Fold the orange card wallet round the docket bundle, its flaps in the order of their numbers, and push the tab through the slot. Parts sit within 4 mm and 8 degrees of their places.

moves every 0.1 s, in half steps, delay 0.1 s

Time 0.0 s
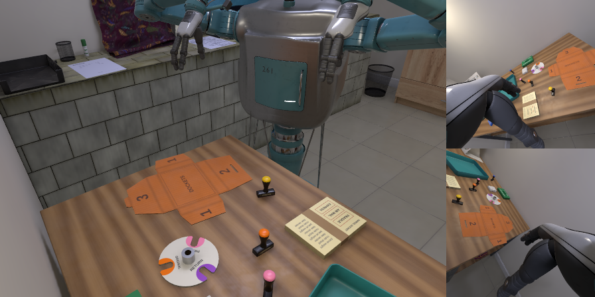C532 R475572484500600500449500414096t515488623i521606624m504606625e433541552 L562562425500600500551500586096t515512623i521394624m504394625e641544440

hold
Lm500502500
Li498500500m500519499
Li496500500m500544485
Li495500500m501555462
Lm502542456
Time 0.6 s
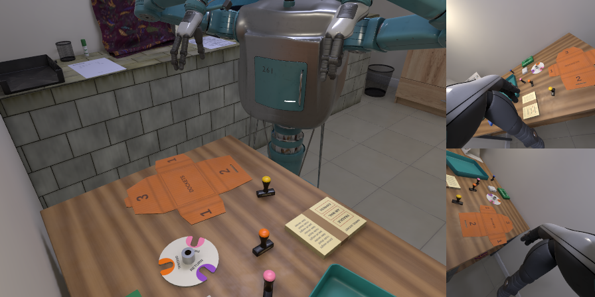C532 R475572484500600500449500414096t515488623i521606624m504606625e433541552 L562562425500600500551500586086t515512623i518395624m504427618e641544439

Li498500500m502518468
hold
Lm500501493
hold
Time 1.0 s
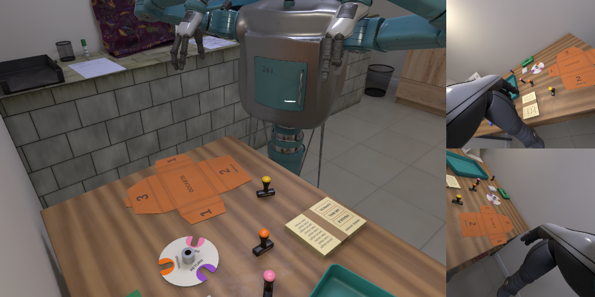C532 R475572484500600500449500414096t515488623i521606624m504606625e433541552 L562562425500600500551500586072t515512623i516395624m506456578e641544440

Rt500499499i500502499
Rt500492497i500509496m500505498 Lm500500499
Rt499485492i500517490m500512493
Rt501480487i500522484m500520486
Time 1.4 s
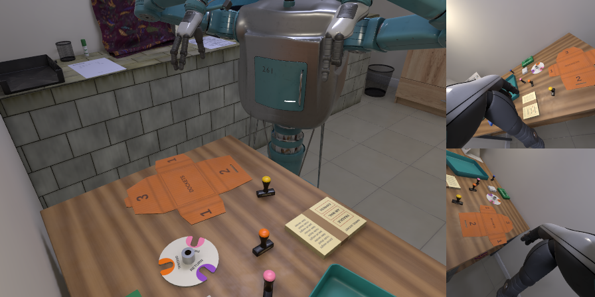C532 R475572484500600500449500414096t515484622i521609623m504609624e433541552 L562562425500600500551500586072t515512623i516394624m506457575e641544440

Rt501484487m500515488
Rt498490490i500510490m500510491
Rt499496495i500505495m500507495
hold
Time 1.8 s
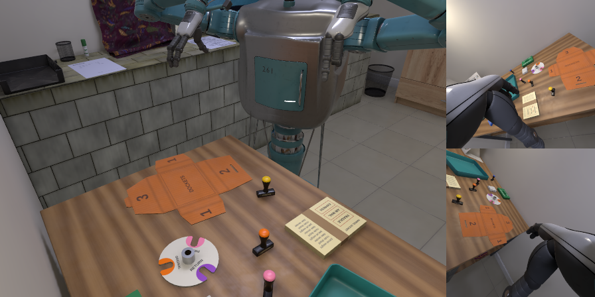C532 R475572484500600500449500414096t515465608i521628608m504627611e433541552 L562562425500600500551500586072t515512623i516394624m506456575e641544440

Rt501499499m500503498
B504502500
B513508500
B524515500
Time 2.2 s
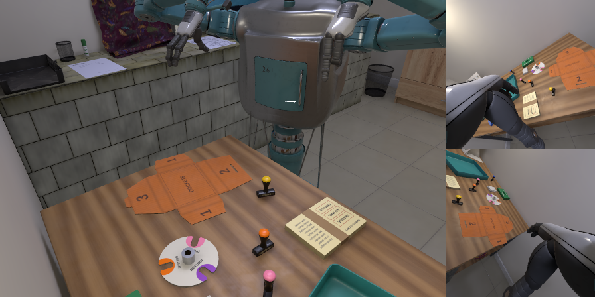C532 R475572483500600500449500414096t515464606i521630607m504631608e433541551 L562561424500600500551500586072t515512623i516394624m506456575e641544439

B535522500
B544526500
B548529500
B549530499
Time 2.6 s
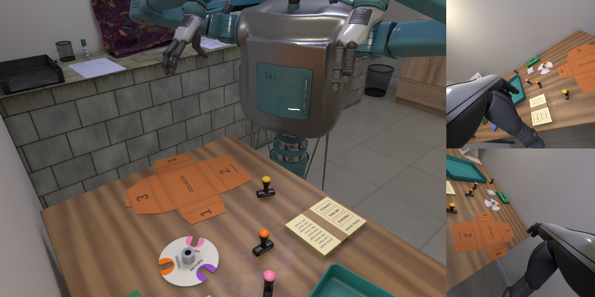C532 R476572463500600500449500414096t515464606i521630607m504631608e434541534 L562562404500600500551500586072t515512623i516394624m506456575e642544422

B547529499
B542525500
B533520500
B522514500
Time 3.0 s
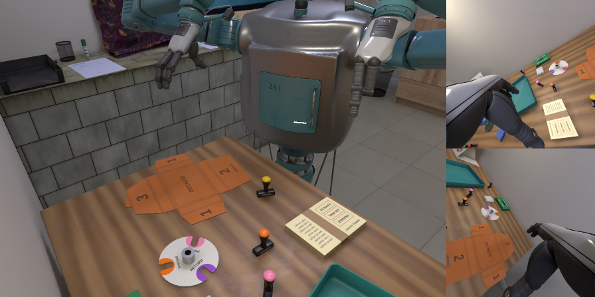C532 R476572439500600500449500414096t515464606i521630607m504631608e434541510 L563562379500600500551500586072t515512623i516394624m506456575e642544397

B510506500
hold
hold
hold
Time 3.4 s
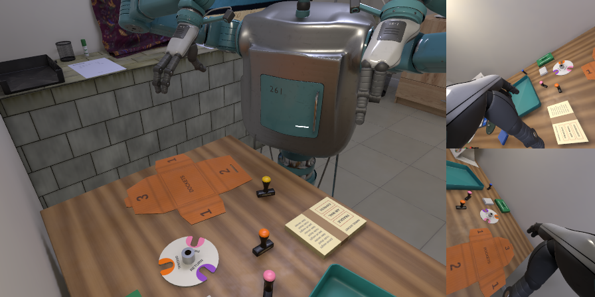C532 R476572435500600500449500414096t515464606i521630607m504631608e434541502 L562562375500600500551500586072t515512623i516394624m506456575e642544390

hold
hold
hold
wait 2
R525514481500490500500t500503504i500495504m500496504 Lt500496501i500503501
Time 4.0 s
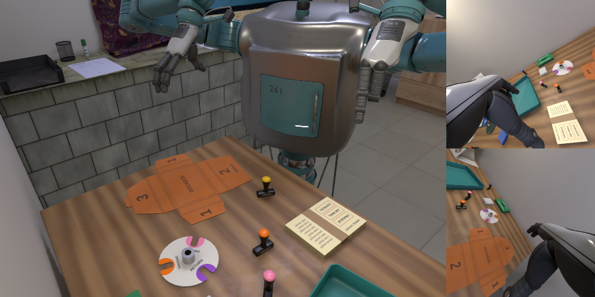C532 R476572435500600500449500414096t515464606i521630607m504631608e434541503 L563562375500600500551500586072t515512623i516394624m506456575e642544390

R551530461500478500500t500509508i500490508m500490508 Lt500491501i500509501
R566540448500470500500t500507507i500498501m500499500 Lt500489501i500511501
R573544442500468500500t500509505i500494503m500496501 L503500500t500488500i500512500
R579548437498466499500t500501500i500496503m500496503e528514425 Lt500491501i500508501m500500499
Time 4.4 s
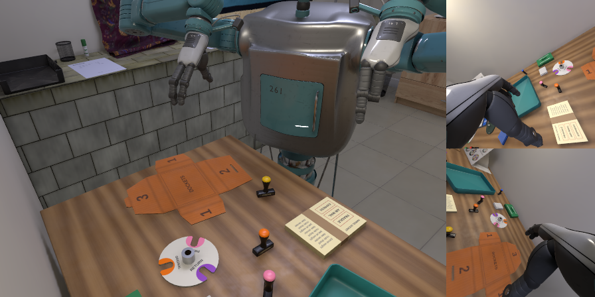C532 R485577428500600500461500408096t515470613i521623613m504624613e436542494 L563562375500600500551500586059t515504624i516403625m506456575e642544390

R586552432498462499500t500500499i500497503m500496504 Lt499499500i499503500
R591554429497460500500t500499500i500498503m500497504 Lt500496500i500503500
R593556426497460500500i500498502m500497503 L501502498t500499499i500500499
R595556424498458499500t500501501
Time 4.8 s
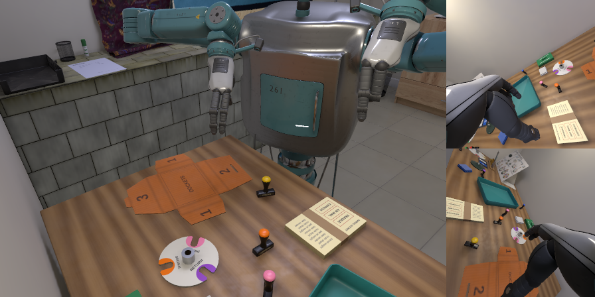C532 R503588414500600500487500401096t515472613i521620615m504622616e443547477 L563562375500600500551500586049t515497625i515411625m506456574e642544390

R597558424498458499500t500502501m500498501e557536427 L503500500
R597558424498458499500t500504502i500495502m500497501e563536432
R595556424496458499500t500512506i500490504m500494502e569538437
R592554427496460499500t500500501i500501499m500500499e571540444 L502500501
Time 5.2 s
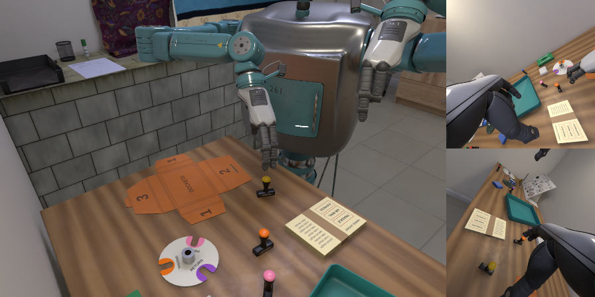C532 R523600398500600500518500402096t515475615i521617617m504619618e456555460 L563562375500600500551500586047t515496624i515410625m506456574e642544390

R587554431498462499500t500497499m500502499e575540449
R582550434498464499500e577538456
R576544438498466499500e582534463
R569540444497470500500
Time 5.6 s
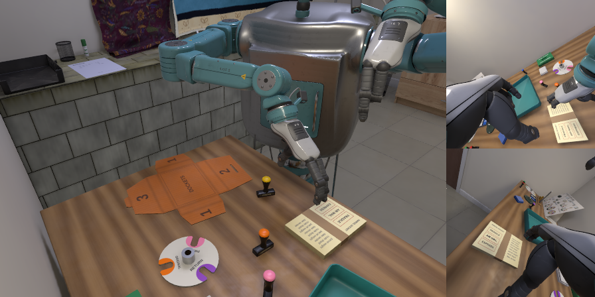C532 R542612383500600499546499411096t515476617i521618616m504618618e473563449 L563562375500600500551500586048t515496624i515410625m506456574e642544390

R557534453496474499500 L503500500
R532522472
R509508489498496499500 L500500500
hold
